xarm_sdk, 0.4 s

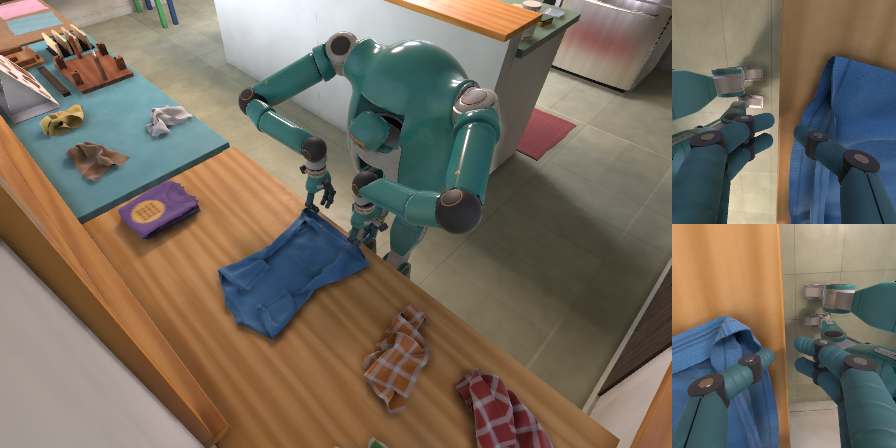R 277 -85 813, -4 3 -100, -100 -1 4, 19, tips 0 -19 145, 12 18 147, -12 18 147. L 280 109 811, -3 -2 -100, 100 -1 -3, 19, tips 0 18 146, 12 -17 146, -12 -18 147. Base. Camera 885 624 1761, -46 -48 -74, -72 69 0
right.set_servo_cartesian([276.9, -85.1, 813.4, 177.9, 1.6, -89.6])
right.set_gripper_position(130)
right.move_thumb(0.0, -18.5, 145.5)
right.move_index(11.5, 17.7, 146.7)
right.move_middle(-11.5, 17.9, 146.7)
left.set_servo_cartesian([280.2, 109.4, 811.4, -178.1, 0.9, 89.6])
left.set_gripper_position(129)
left.move_thumb(0.0, 18.4, 145.6)
left.move_index(11.5, -17.4, 146.4)
left.move_middle(-11.5, -18.3, 147.0)
base.move(0.0, 0.0, 0.0)

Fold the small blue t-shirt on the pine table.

right.set_servo_cartesian([272.4, -85.8, 825.8, 175.5, 1.4, -89.6])
right.set_gripper_position(159)
right.move_thumb(0.0, -20.5, 145.5)
right.move_index(11.5, 20.1, 146.8)
right.move_middle(-11.5, 20.1, 146.8)
left.set_servo_cartesian([275.7, 109.1, 824.0, -175.4, 1.2, 89.6])
left.set_gripper_position(164)
left.move_thumb(0.0, 22.0, 145.6)
left.move_index(11.5, -19.4, 146.4)
left.move_middle(-11.5, -20.4, 147.0)
